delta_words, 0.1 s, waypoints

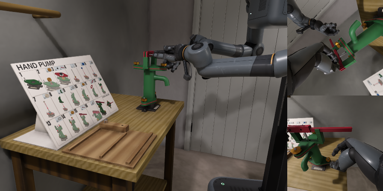R 136 154 1108, -32 77 -55, -87 0 50, 10, tips 17 28 123, 25 65 125, 6 44 75, -13 40 67. L 60 70 947, -94 0 35, -35 0 -94, 4, tips 17 -35 123, 24 -57 124, 6 -54 124, -14 -43 56. Base. Camera 326, 0 26 97, 100 -1 0

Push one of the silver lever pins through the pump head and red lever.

R right 1 tipaway 0 open 1t500499500i500500500m500499500r500500500 L left 9 up 1 away 4 tipaway 0 close 4t502480493i499511496m500508496r500500500 B500500500
